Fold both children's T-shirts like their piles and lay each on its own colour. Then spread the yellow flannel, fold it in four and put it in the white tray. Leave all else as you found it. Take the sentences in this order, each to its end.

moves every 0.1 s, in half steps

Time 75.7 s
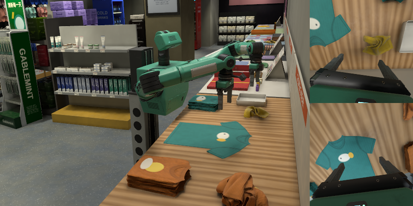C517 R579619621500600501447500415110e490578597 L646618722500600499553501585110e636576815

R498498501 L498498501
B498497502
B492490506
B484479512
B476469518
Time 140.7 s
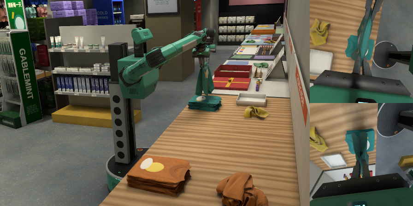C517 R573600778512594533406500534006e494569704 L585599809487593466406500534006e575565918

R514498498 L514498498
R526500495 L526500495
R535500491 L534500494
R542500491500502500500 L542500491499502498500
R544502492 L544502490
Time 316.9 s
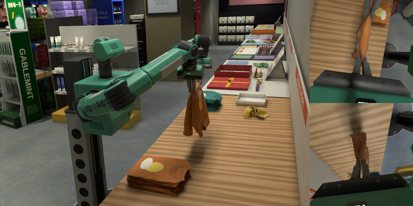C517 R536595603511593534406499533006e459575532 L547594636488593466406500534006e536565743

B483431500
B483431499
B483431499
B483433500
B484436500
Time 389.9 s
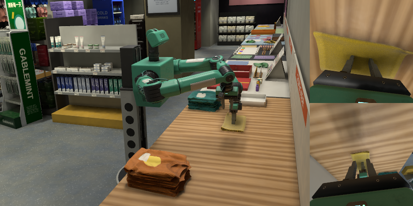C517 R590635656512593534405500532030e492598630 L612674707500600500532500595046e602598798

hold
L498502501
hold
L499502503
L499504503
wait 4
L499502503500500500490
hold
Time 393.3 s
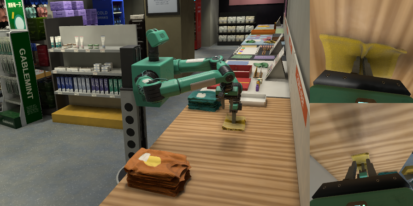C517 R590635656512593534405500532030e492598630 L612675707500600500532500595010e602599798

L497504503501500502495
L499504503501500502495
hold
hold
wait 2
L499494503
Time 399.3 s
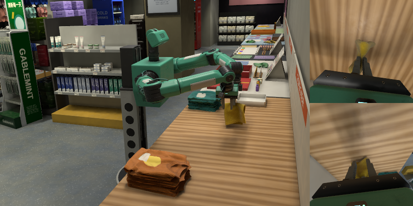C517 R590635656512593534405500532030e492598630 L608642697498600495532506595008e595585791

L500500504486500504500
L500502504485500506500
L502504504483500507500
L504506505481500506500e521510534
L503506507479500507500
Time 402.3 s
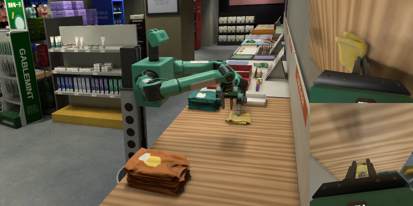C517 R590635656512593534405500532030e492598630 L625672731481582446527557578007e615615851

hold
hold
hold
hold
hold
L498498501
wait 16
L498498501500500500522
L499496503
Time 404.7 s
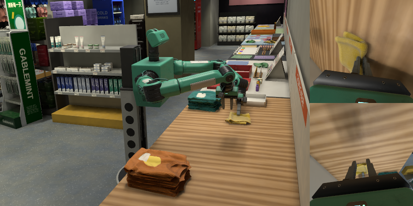C517 R590635656512593534405500532030e492598630 L625672731481582446527557578018e615615851

L500492504
L501488508
L504482514
L504476520
L506464525
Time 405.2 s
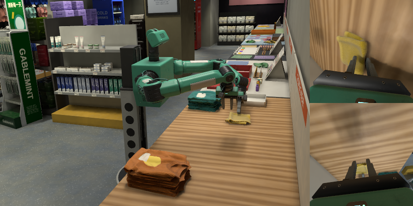C517 R590635656512593534405500532030e492598630 L626668734481582446527557578029e615613854

L507454527502500499500
L506454519509500496500
L502460506519500494500
L503464497523500492500
L504466494525500492500
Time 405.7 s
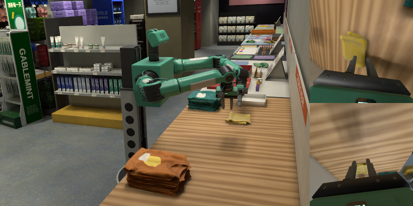C517 R590635656512593534405500533030e492598630 L628658737485588456529547584029e615604852

L505470491525500492500
L505472487523500492500e494456440
L506478482523500492500
L506484478520500491500
L504490479517500493500
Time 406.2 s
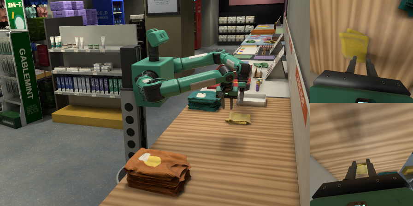C517 R590635656512593534405500532030e492598630 L629651732492597476531525592029e613592836

L503494486511500495500
L499496494506500498500
L498498501
hold
hold
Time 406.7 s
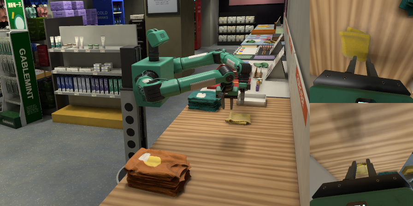C517 R590635657512593534405500532030e492598630 L630651730493598482532519593029e612591831

L496498502499496498520
L494498502499492498500
L492498501499490498500
L489500500499488498500
L489500500499484498500
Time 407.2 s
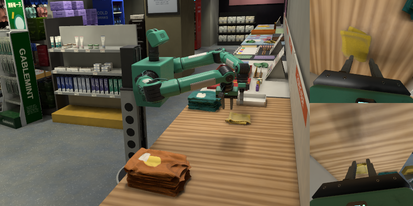C517 R590635656512593534405500532030e492598630 L628651730496598481525519595049e612590831

L487498499499480498500
L484498498498476496500
L481500497498472494500
L480500500498470496500
L480502500498470496500
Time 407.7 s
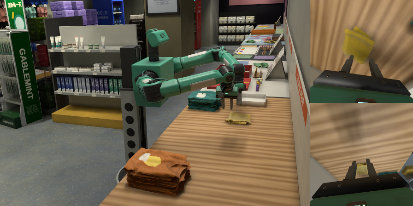C517 R590635656512593534405500532030e492598630 L625652729503598480506520598049e611586832

L480502498498470496500e493478488
L480502498499470494500e490474487
L480502498499470494500
L480502500498468496500
L482502499498468496500
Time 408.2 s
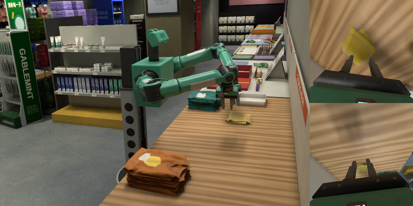C517 R590635656512593534405500532030e492598630 L619653728514597481476521595049e609580829

L482504499498470496500
L482504499498470494500
L481504497498468494500
L481504497500470496500
L482506499500470496500
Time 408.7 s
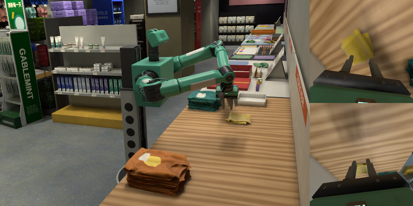C517 R590635656512593534405500532030e492598630 L615654726522596486450524583049e606576824

L482506499498470494500
L482506499498468494500
L482506499494470496500
L481506497490472496500e490490482
L481508497489472494500
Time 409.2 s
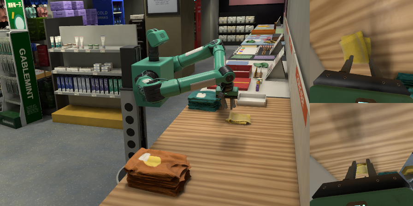C517 R590635656512593534405500532030e492598630 L610657725530595489430530565049e603572819

L480512498487472495500
L481514497487472495500
L482516499487474495500
L485518500487474495500
L489522500487474495500
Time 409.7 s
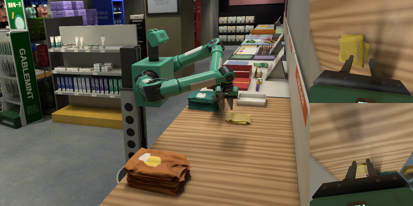C517 R590635656512593534405500532030e492598630 L605661724538592487418540541049e601571814

L494522501490480496500
L497522499492486497500
L506528499
L514530498
L514526498
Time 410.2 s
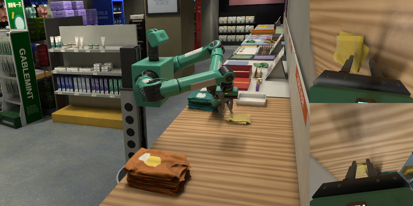C517 R590635656512593534405500532030e492598630 L606669723541590486415544529049e602575811

L512518497
L506510499
hold
hold
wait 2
L499500503
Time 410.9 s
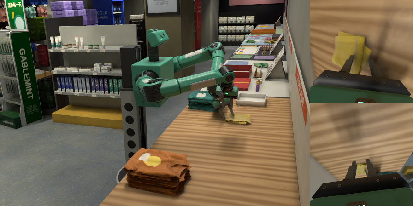C517 R590635656512593534405500532030e492598630 L608672723541590486415544529049e602577811

hold
L499500503
L501500502
hold
L500500500
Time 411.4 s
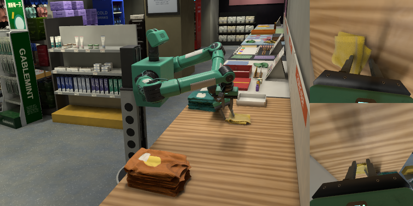C517 R590635656512593534405500532030e492598630 L608672723541590486415544529049e602578810

L498500501
L499502503
hold
L501500502
hold
hold
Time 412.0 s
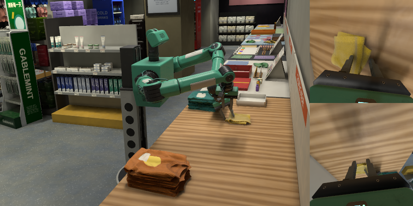C517 R590635656512593534405500532030e492598630 L608673723541590486415543529049e602578810

L501500502500498500490
L499504503499498498490
L499504503499500498490
L496500502
hold
hold
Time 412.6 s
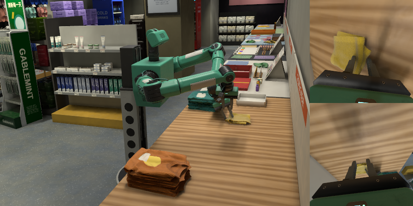C517 R590635656512593534405500532030e492598630 L608673723542590486415544529036e602578810

hold
hold
L496502502500500500490
L494504502
L495504504
hold
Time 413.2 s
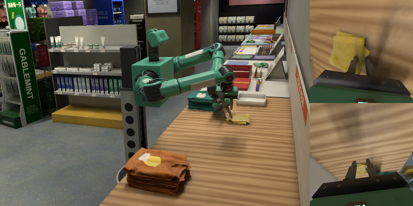C517 R590635656512593534405500532030e492598630 L608674723542590486415544529026e602579810

hold
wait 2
L495502504501500502490
L493504505501500502490
L495504504500500500500
hold
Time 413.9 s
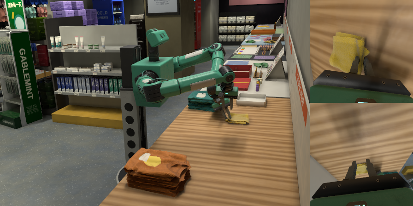C517 R590635656512593534405500532030e492598630 L607675723542590486415544529017e602579810

hold
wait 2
L497502503500500500492
L499502503500500500492
L499502503501500502494
L498502501501500502494
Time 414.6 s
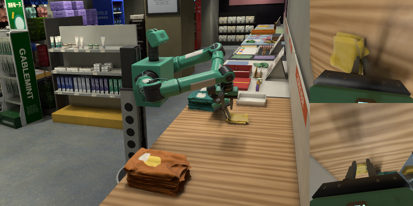C517 R590635657512593534405500532030e492598630 L607674723542590486415544528009e602579810

L498504501501500502495
hold
L497504503
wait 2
L501494502500500500500
L502488499
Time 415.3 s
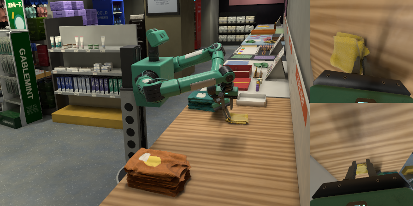C517 R590635656512593534405500532030e492598630 L608674723542590486415544529008e602578810

L504478498
L510464498
L514458498500500504500
L516456497502500510500
L520458496503502512500
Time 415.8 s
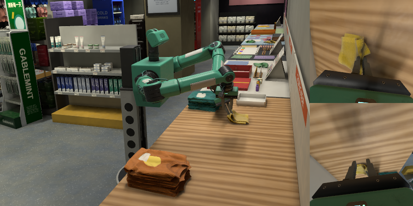C517 R590635656512593534405500532030e492598630 L610665722538592487413540529008e602576813

L522458495503502512500
L522460495505500511500
L524460494505500511500
L525462494504500514500
L527462493504500514500
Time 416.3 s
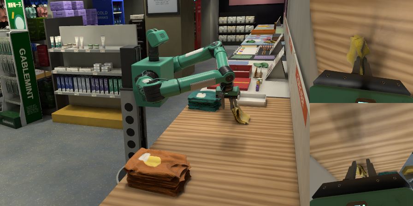C517 R590635656512593534405500532030e492598630 L617655720527596490409529531008e603576815

L527466493505500511500
L525470492504500509500
L522476495501500508500
L514484498501500506500
L507490501
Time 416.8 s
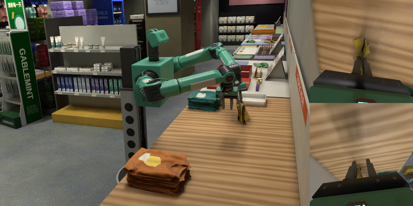C517 R590635656512593534405500532030e492598630 L624648718519598493407520532008e603578813

hold
hold
hold
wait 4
L501490502501500502500
L505480502
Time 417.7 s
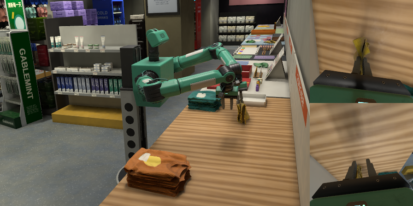C517 R590635656512593534405500532030e492598630 L624648717519598493407520532008e603578813

L512468503501500502500
L516458506502500504500
L519450509502500504500
L525446513502500504500
L529450518502500504500
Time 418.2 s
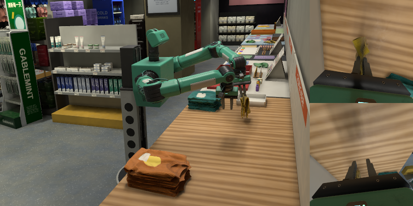C517 R590635656512593534405500532030e492598630 L629636719516599495407517532008e602575813

L532458523502500504500
L536470533502500504500e501494513
L538480543
L540484553
L542486563
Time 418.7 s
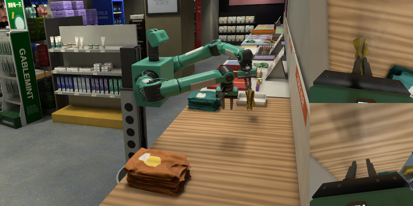C517 R590635656512593534405500532030e492598630 L640629728514599495406515532008e604573820

L542488569
L545488574
L544490579
L543492582
L543494582
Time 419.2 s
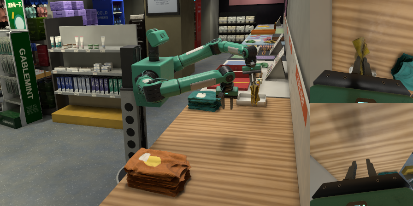C517 R590635656512593534405500532030e492598630 L651627745514599495407515532008e607573836

L543496580e504504550
L541498576e502504547
L540496574e504508544
L539498571e503510538
L539498572
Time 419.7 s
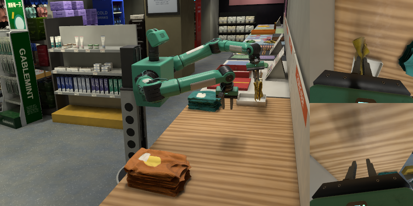C517 R590635656512593534405500532030e492598630 L664626767514599495407515532008e608574850

L538498573
L538498573
L538500573
L537500571
L534500570
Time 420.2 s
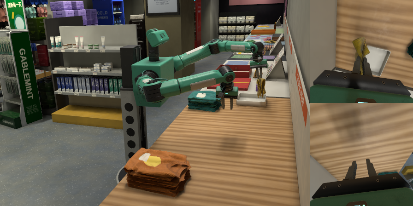C517 R590635656512593534405500532030e492598630 L675626787514599495407515532008e608577861

L533500567
L528500562
L525500554
L520500546e498504512
L516502537e500502504
